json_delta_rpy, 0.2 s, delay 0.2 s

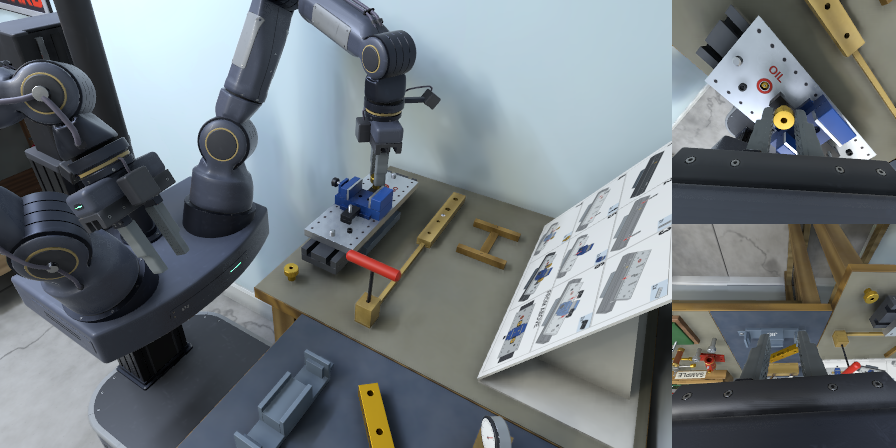R 315 -172 160, 49 5 -87, -11 99 0, 30. L 405 242 105, 0 0 -100, 66 -75 0, 23. Base. Camera 729 -432 547, -42 68 -60, 84 54 2

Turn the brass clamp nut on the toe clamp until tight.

{"left": {"position": {"x": 0.2, "y": -0.3, "z": 0.0}, "rotation": {"roll": 0.0, "pitch": 0.0, "yaw": -24.0}, "grip": 0.00}}
